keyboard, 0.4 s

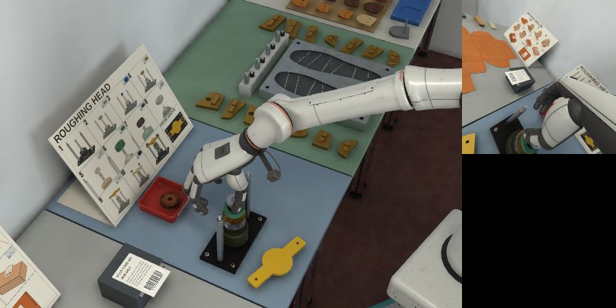R -31 1179 928, 1 100 -1, -100 1 -2, 53, tips 29 25 178, 34 99 178, 9 100 178, -14 57 94, -30 55 85. Base. Camera 1350, 0 73 68, 100 0 0

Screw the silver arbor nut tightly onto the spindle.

> a7 f1 w27 x13 thumb -3 4 -1
